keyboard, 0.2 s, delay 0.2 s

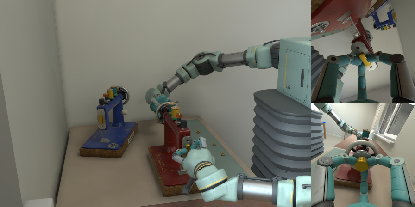R 24 433 1333, 17 0 -99, -96 24 -17, 26, tips 0 -25 132, 17 9 132, -15 12 132. L 93 457 1007, -17 2 98, -99 0 -17, 10, tips 0 18 132, 8 -8 130, -7 -8 130. Base. Camera 600, -1 29 96, 100 3 0

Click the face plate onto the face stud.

R> x15 L> w1 x10
